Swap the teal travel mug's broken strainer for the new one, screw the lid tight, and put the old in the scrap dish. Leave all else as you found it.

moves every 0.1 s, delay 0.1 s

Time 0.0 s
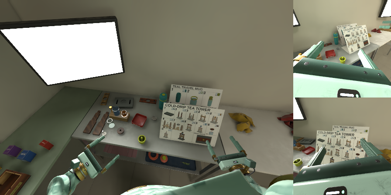C544 R592636320492506599597479510110e625573235 L455637310568507573569527433110e426611201 E487545

hold
L500499500
R500502500
R500504500e500504501 Le498504498
R500506500e501506502 Le497507497
R500509500e501508502 Le496509497
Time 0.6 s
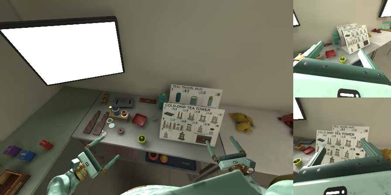C544 R592636320492506599597479510110e625573236 L455636310568507573570527433110e426611201 E487545

R499511499e501510502 Le496509497
R500512500e501512501 Le496511497
R500513500e501514501 Le495512496
R500516500e501515501 Le493514496
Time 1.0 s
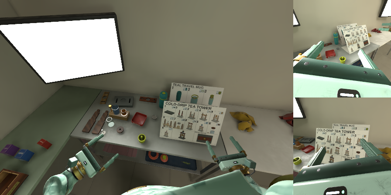C544 R592636320492506599597479510110e625573236 L455632310568508573569527433110e425610199 E487545

R500517500e501517502 L500498500e493515497
R500518500e501518502 Le492516497
R500519500e500519502 L500499500e492517497
R500521500e500520502 Le491517498
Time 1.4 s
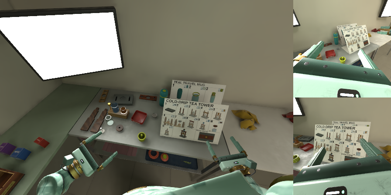C544 R592636319492506599597479510110e625572236 L455623309567508573570526433110e421609197 E487545

R500521500e500521502 Le491517498
R500522500e500521502 Le491517499
R500522500e499521502 Le491517500
R500522500e499521502 Le491517500
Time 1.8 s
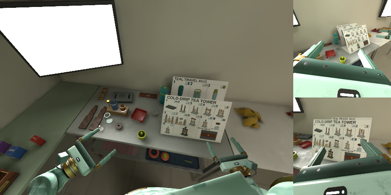C544 R592636319492506599597479510110e626572236 L456614308568508573570527433110e418607196 E487545

R500522500e499521502 Le491517501
R500522500e500521502 Le491517501
R500521500e500520502 Le491517502
R500520500e500519502 Le491517502
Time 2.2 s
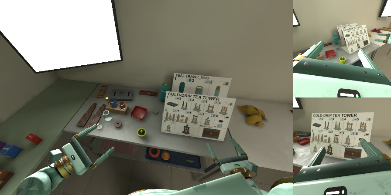C544 R593637317492506599597479510110e625573236 L456606307567508573570527433110e414606195 E487545

R500518500e501517503 L501500500e492517503
R500517500e501516503 Le492518503
R500516499e502515503 Le492518504
R500514500e502514503 Le493516504
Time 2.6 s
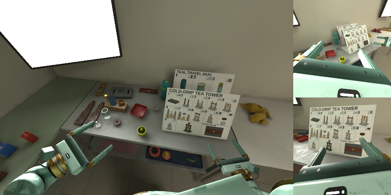C544 R593637316492506599597479510110e626572235 L456597306567508574570527433110e410604194 E487545

R500512500e501512502 L500500499e495513503
R500510500e500510502 Le497510503
R500509500e500508502
R500507500e500506502
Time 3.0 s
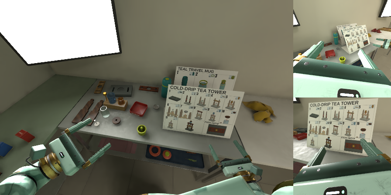C544 R593635314492506599597479510110e627570235 L457590304567507573570527433110e408603194 E487545

R500504500e500504501 L500501500
Re500502501
L500500500
hold
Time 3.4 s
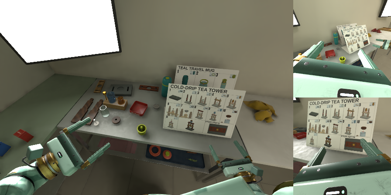C544 R593635314492506599597479510110e627570235 L457588304567507574570527433110e408603194 E487545

R500501500
hold
hold
B501501497
B504503488
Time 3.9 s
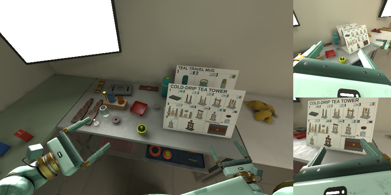C544 R594636314492506599597479510110e627570235 L457588304567507573570527433110e408603195 E487545

B507506478
B510508468
B513510458
B517513448
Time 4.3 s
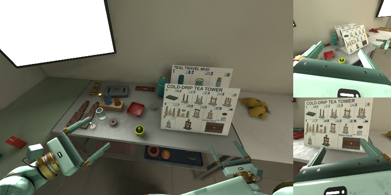C544 R593636314492506599597479510110e627570235 L457588304567507574570527433110e408603195 E487545

B519515441
B521516434
B523517428
R500500500 B525518424
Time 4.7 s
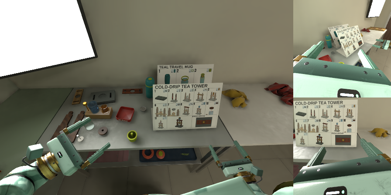C544 R594636314492506599597479510110e627570235 L457588304567507574570527433110e408603195 E487545

B526518423
B526519421
B526519421
B526518422
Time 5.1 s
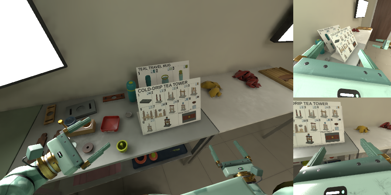C544 R593636314492506599597479510110e627570235 L457588304567507573570527433110e408603194 E487545

B524518425
B522517431
B521515437
B519514443
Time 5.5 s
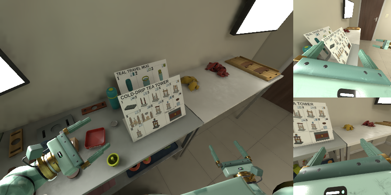C544 R593636314492506599597479510110e627570235 L457588304567507573570527433110e408603194 E487545

B516512451
B512510461
B509507471
B506505481
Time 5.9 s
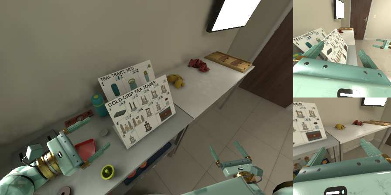C544 R594636314492506599597479510110e627570235 L457588304567507573570526433110e408603194 E487545

hold
hold
hold
hold
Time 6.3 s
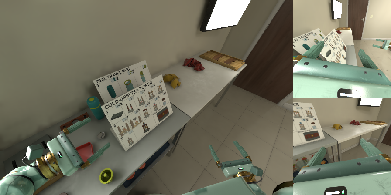C544 R593636314492506599597479510110e627570235 L457588304567507573570527433110e408603194 E487545

hold
E501500
E517501
E545501
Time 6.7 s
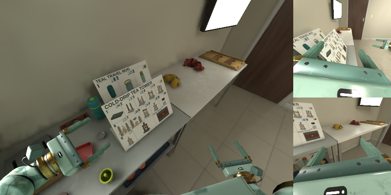C544 R594636314492506599597479510110e627570235 L457588304567507573570527433110e408603195 E487545

E579502
E602503
E608504
E592503
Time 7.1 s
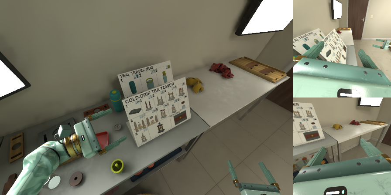C545 R611636286519506598596479483110e623570201 L477588313585507553549527417110e401603220 E503545

E560502
hold
hold
hold
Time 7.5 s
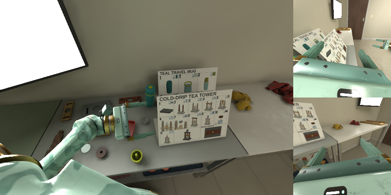C545 R622635248548506587586479454110e606570164 L503588316597507524521527406110e401603252 E521546

hold
hold
hold
L498499507499499501500
L496497517498498501500
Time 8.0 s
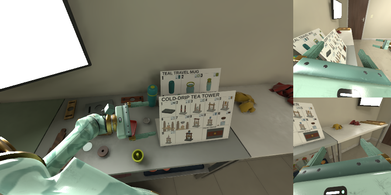C545 R622635246549506587586479453110e605570163 L504588316597508522520526406110e401603253 E522546

L493496532496496502500
L490495544495494503500e501499532
L488494551494492503500e503498535
L488495554494491503500e503496536
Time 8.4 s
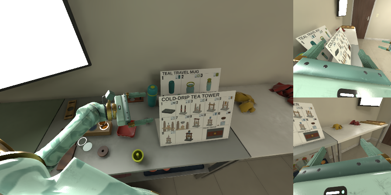C545 R622635246549506587586479453110e605570162 L500586331595512528525521406110e401603263 E522546

L488500554494491502500e506496533
L489507555493490502496e509498528
L491517552493489502500e514502522
L494527548494489501496e518505515
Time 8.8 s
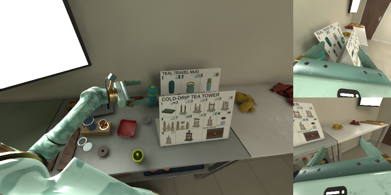C545 R622635246549506587586479453110e605570162 L496587355590519539538513408106e403601278 E522546

L496535543495490500500e522508508
L498542538495490501497e525510504
L499546533495490501500
L500548529496490500496
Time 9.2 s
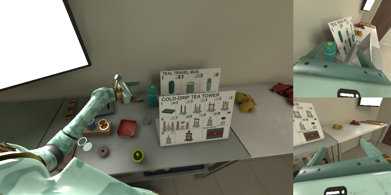C545 R622635246549506587586479453110e605570163 L494603373583523550550505414099e412604283 E522546

L501548527497491499500
L501544525497492499500
L501533518498494500500
L500521511499495500500
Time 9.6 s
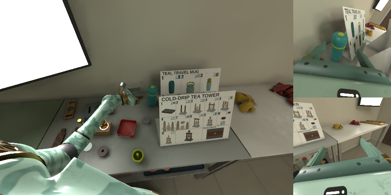C545 R622635246549506587586479453110e605570162 L494622385578524558560501420095e423607285 E522546

L500511505
hold
hold
hold
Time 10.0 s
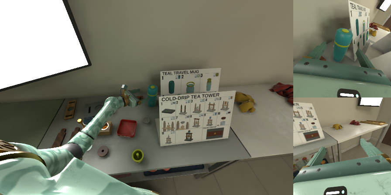C545 R622635246549506587586479453110e605570163 L495626387576524561563500422095e427608286 E522546

L503504502
L507509505499500500496
L514515510
L519522514500500500493
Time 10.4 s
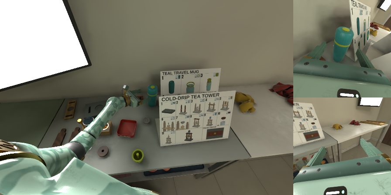C545 R622635246549506587586479453110e605570163 L497629388576525560562500422091e429608287 E522546

L523525517
L524525518500500501497
L523520517
L520515516500499500500
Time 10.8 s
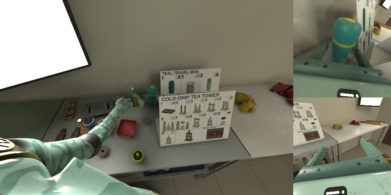C545 R622635246549506587586479453110e605570162 L507639396576525560562500421085e443605295 E522546

L515510512
L511506508
L505503504
hold
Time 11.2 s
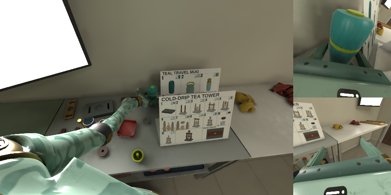C545 R622635246549506587586479453110e605570162 L513643400576524560562500422085e453599303 E522546

hold
L499499500500500500471
hold
hold
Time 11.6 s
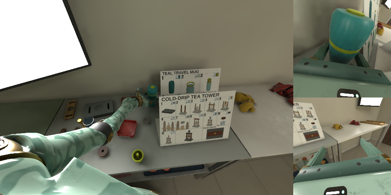C545 R622635246549506587586479453110e605570163 L513643400576525560562500422066e454599304 E522546

hold
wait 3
R497501503500499500500
R493503507499498501500
R489504513499496502500
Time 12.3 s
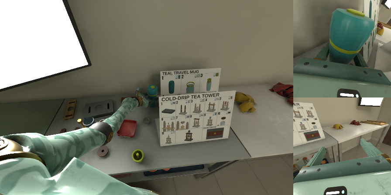C545 R621636247549507587586479454110e605570163 L513643400576525560562500422067e454599304 E522546

R485506518499495503500e497509503
R480507524498493503500e494512503
R474508529498491504500e495514506
R468508534498489505500e496516509
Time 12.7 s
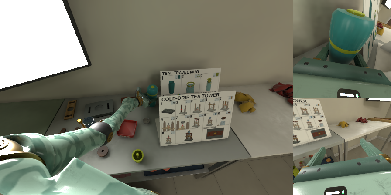C545 R614639256541510591590482462110e603574164 L513643400576525560562500422067e454599304 E522546

R462507539498487505500e495518511
R457504543498485505500e495519514
R451501547498482505500e495521517
R444498549498480504500e495522521
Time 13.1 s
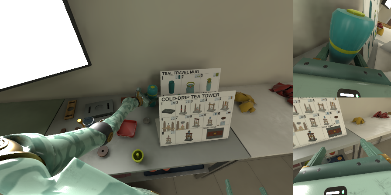C545 R597641274521515597597488480110e601583169 L513643400576525560562500422067e454599304 E522546

R438493550498478503500e495523525
R433488550498475502500e496523529
R429482548499473501500e496522533
R425476543500471499500e496521538
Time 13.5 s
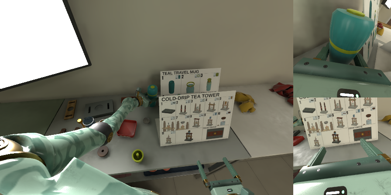C545 R570638296488517598599491514110e597593179 L513643400576525560562500422067e454599304 E522546

R423471537500469497500
R423467529501468494500e498516546
R425465521503467490500e500511551
R429465513504467487500e500507554
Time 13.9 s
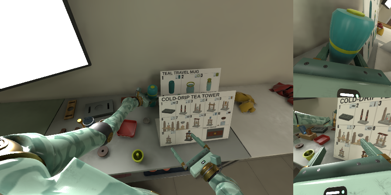C545 R537626311448519583582484555110e594603197 L513643400576525560562500422067e454599304 E522546

R434465505505467484500e499503556
R442468498506467480500e498499557
R451472492507468477500e497495557
R461476489509471475500e497491556
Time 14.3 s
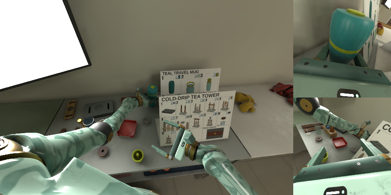C545 R510612312421531553541462583110e592605220 L513643400576525560562500422067e454598304 E522546

R470480489511473473500e496486555
R480484490512475471500e495482553
R489485492514478470500e494478550
R496486495515480470500e493476546
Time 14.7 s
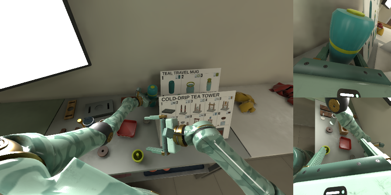C545 R499604308424557530488441580110e590600243 L513643400576525560562500422067e454599304 E522546

R502487499515483470500e492474542
R507486502516485471500e492473538
R510485506517488473500e493474534
R510483508517490475500e492474531
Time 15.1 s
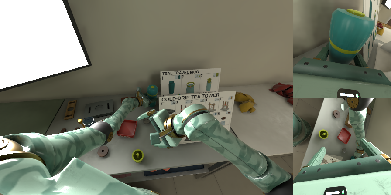C545 R500598308447579531444440557110e587589261 L513643400576525560562500422067e454598304 E522546

R510482509515491477500e492475526
R510481509514493479500e492476522
R509482508513494482500e493479518
R507483508512496485500e494482514
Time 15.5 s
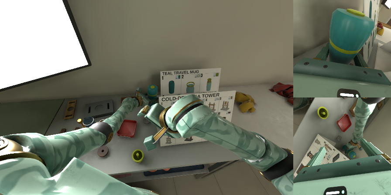C545 R505590312470584545420452536110e584578272 L513643400576524560562500422067e454599304 E522546

R506485507510497488500e495485511
R504488505507497491500e496489508
R503492503505498494500
R501496501
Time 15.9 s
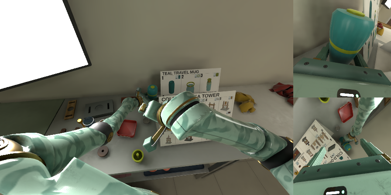C545 R507585315481581555411462526110e582572277 L513643400576524560562500422067e454598304 E522546

hold
hold
L500494500
L499486500
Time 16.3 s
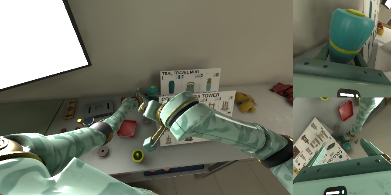C545 R507584315482581556411463525110e582571278 L513643400576525560562500422067e454598304 E522546

L498477497500501501500
L496471492501502501500
L491469484504503502500
L487471476506505504500
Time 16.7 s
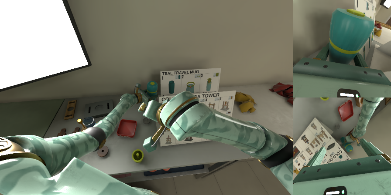C545 R507584315482581556411463525110e581571278 L512633398576526560561502421067e447602300 E522546

L484473469506506505500
L481475465507507505500
L480476463508508505500e464505476
L481477462509509506500e466502477
